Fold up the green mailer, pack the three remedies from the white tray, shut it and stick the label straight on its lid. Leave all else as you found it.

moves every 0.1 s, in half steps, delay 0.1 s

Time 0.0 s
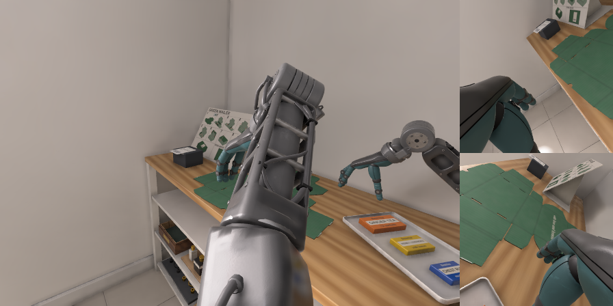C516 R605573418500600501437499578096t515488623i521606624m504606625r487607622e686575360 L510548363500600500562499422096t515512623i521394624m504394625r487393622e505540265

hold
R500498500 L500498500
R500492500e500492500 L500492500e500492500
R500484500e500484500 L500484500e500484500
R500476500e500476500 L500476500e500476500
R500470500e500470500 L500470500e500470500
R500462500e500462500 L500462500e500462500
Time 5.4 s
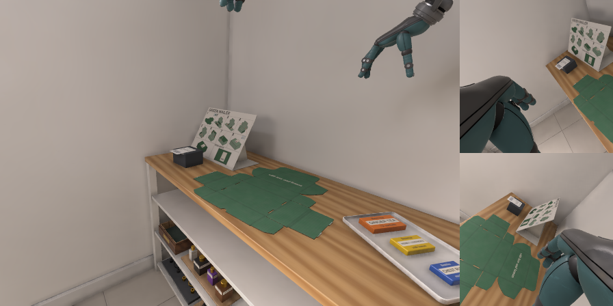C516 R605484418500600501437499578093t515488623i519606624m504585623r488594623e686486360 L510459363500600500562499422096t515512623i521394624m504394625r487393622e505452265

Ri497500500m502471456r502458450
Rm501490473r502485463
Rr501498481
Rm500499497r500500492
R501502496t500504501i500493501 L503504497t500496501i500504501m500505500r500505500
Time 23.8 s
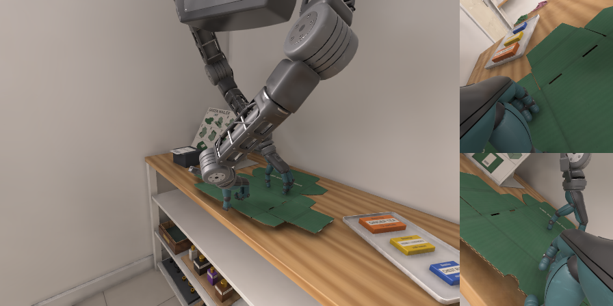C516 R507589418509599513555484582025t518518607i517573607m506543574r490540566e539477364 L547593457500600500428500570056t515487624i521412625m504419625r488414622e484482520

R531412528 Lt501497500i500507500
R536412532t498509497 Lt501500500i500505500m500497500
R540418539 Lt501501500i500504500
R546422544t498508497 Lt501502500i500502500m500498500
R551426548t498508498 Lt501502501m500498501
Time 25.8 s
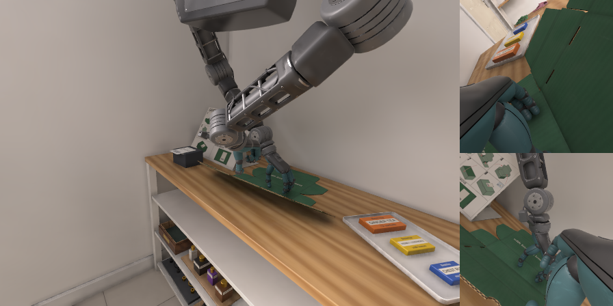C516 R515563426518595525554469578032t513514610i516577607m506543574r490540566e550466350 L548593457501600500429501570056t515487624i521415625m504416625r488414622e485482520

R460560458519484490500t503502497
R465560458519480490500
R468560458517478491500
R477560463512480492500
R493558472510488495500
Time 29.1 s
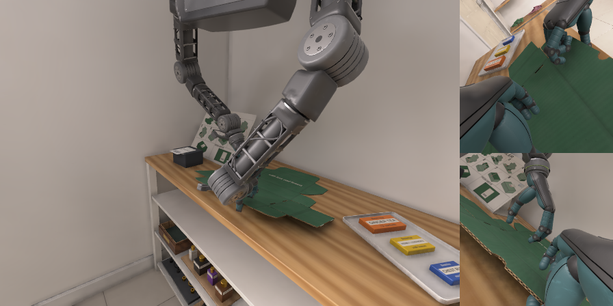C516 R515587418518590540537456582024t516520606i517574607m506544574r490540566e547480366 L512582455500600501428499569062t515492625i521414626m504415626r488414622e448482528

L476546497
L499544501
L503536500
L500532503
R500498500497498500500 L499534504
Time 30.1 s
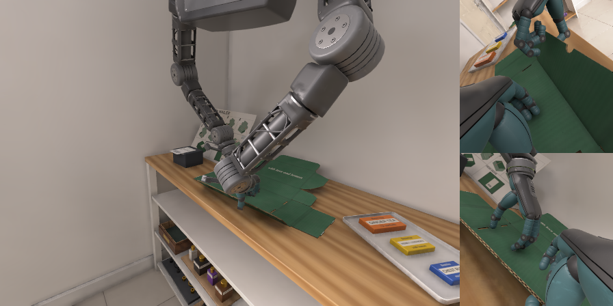C516 R516587419512595528539469587025t517518607i517574607m506544574r490540566e551478362 L508593453500600499428501569062t515494624i521416625m504417625r488414622e445485521

Lm500496501
Rt501503498 Lt500498500i500496500
Lt500497500
Lm500495501
Rt501501499 Li500496501
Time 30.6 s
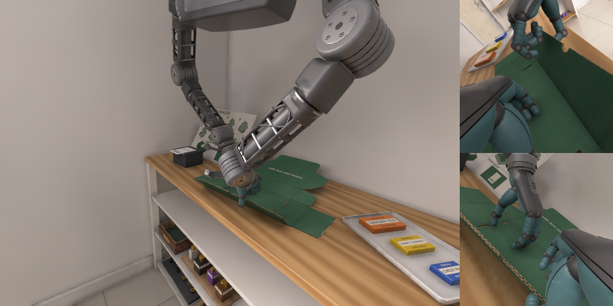C516 R516586419510597524539474588023t517520606i517574607m506544574r490540566e553476360 L508593453500600499428501569062t515493624i521416625m504416624r488414622e446485522

R497504497 Lt499497501i500496501m500495502
R488514489497500500500
R477514474500500500500 Lt499497501i500495501m500495502
R470502462
R475480450499500499500 L496516507t499497500m500495501
R495452452493500502500e513458450 L495494506i500495500m500495501
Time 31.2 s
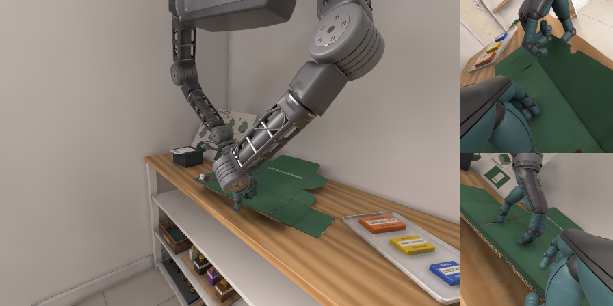C516 R512588415510597524539474588023t518521605i517574607m506544574r490540566e550477362 L507593454500600499428501569062t515492625i521415626m504415625r488414622e445485522

R518430459485498505500t499499501 L494472500503494500500
R534414468479496508500 L492456488501484496500t500501500i500500499
R541408475478496510500t499499501 L485458478498474493500t500502499i500503499m500503499
R541406478478496510500e593430457 L479476476497466492500t500502500i500504500m500504499
R533426484482496508500e587456481 L482488475497462489500i500502500
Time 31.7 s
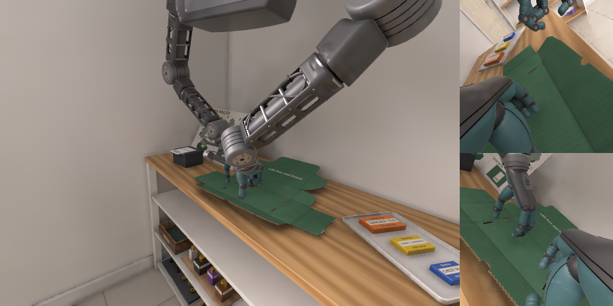C516 R516571405505599511538488592024t517520606i517574607m506544574r490540566e560462346 L505586452502600500422502562064t515490624i521412625m504411626r488414622e434484518

R517462493490498505500 L479494476497460489500
L475494474497460489500
L475494474497460489500
L480494474498460487500
L480496474498462487500
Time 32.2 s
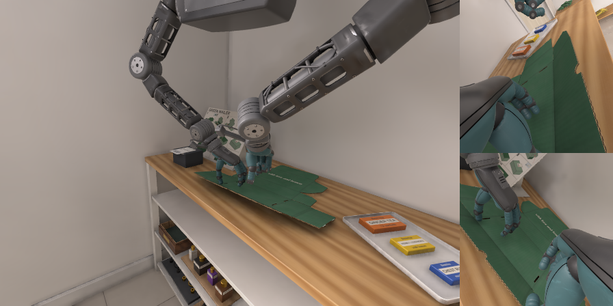C516 R520562403501600503537497593024t517520606i517574607m506544574r490540566e571456344 L501584446511599498406511533063t514492625i521414625m504414625r488414622e411481488

L477496474497462489500
L475496474497462492500
L478496477498466493500e548438339
Le538462407
R501500501 L499500499
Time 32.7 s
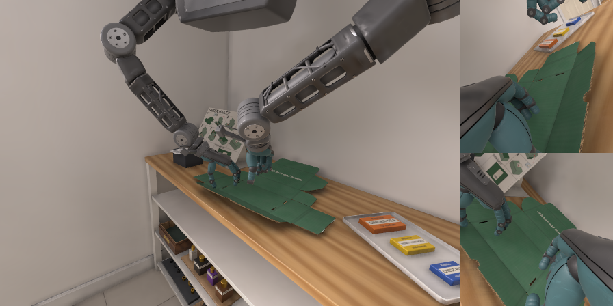C516 R520562403501600503537497593024t517520606i517574607m506544574r490540566e571456344 L495582440520598500402520501063t514492625i521414625m504414625r488414622e411467443

hold
hold
hold
hold
hold
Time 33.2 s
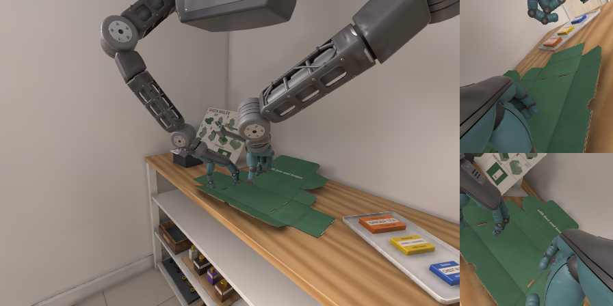C516 R520562403501600503537497593024t517520606i517574607m506544574r490540566e571456344 L495582439520598501402520499063t514492625i521414625m504414625r488414622e413465439

R501502499 L501500501
hold
R503500500
hold
hold
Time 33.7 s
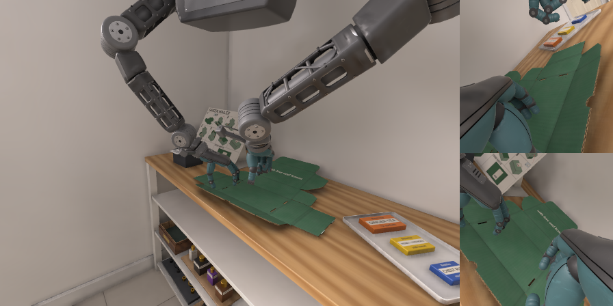C516 R520562403501600503537497593024t517520606i517574607m506544574r490540566e571456344 L495582440520598501402520499063t514492625i521414625m504414625r488414622e413465439

hold
Lt501500500
Lt513493501i500492499m500497501
Lt542472495i502476495m500486501r499491500
Lt554448479i504459485m500463497r498474497
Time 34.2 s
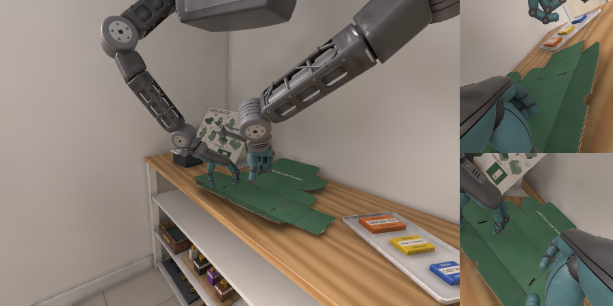C516 R520562403501600503537497593024t517520606i517574607m506544574r490540566e571456344 L495582440520598501402520499062t518490625i521412625m504413626r488414622e413465439

Lt538431461i505455475m500445482r496456487
Lt499430454i503469479m500455480r496456479
Lt484454468i502486488m500473482r497471481
Lt483479486i501495494m500489490r499487489
Lt491495499r499495495
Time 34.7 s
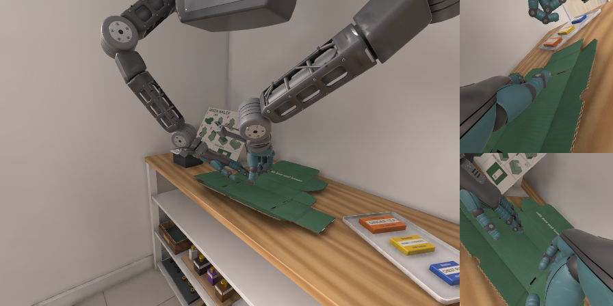C516 R520562403501600503537497593024t517520606i517574607m506544574r490540566e571456344 L495582440520598501402520499031t564401576i526359600m504351607r483361603e413465439

Lt496499500
hold
Lr500499499
R503500503 L500502500t501500500
R532500524494502503500 L500514500
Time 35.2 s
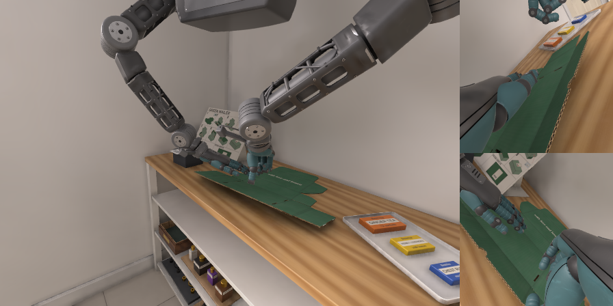C516 R520562403501600503537497593024t517520606i517574607m506544574r490540566e571456344 L495582440520598501402520499029t555396574i527357597m504347602r482355598e413465439

R568498550490506505500 L500528500
R593496567486506506500 L504536501
R593494570485506508500 L503538500
R591494569485506508500 L500536500499500499500
R593496570485508508500e558508528 L501538501
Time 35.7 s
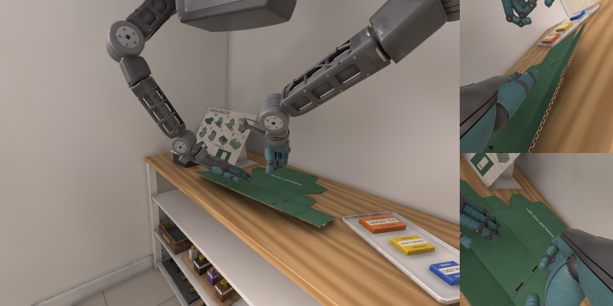C516 R536561414497600494541506591024t517520606i517574607m506544574r490540566e580455346 L495588439520598501402520499029t556396574i527357597m504347602r482355597e418469439

R591496569485508508500e560510535 L500538500
R594496569485506508500e559512539 L501538499
R593498567486506506500e555512541 L500534500
R590502570486506506500 L500532500
R587510573485506508500 L500528500
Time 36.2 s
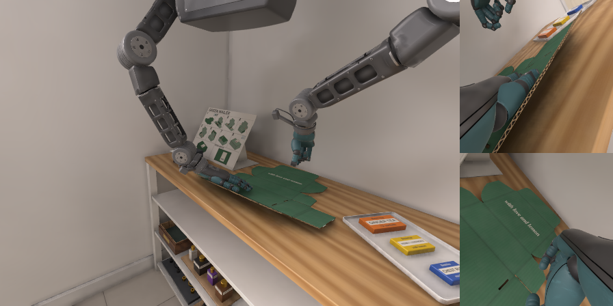C516 R559560431490598482545520587024t517520606i517574607m506544574r490540566e594457354 L495598439521598501402521499029t556396574i527357597m504347602r482355597e426474440

R585520573485506508500 L500526500
R582528576488504508500 L501520501
R578534578488504508500 L499518501
R576536577488504508500 L500516500e509514514
R576538577488504508500 L500518500e508514518
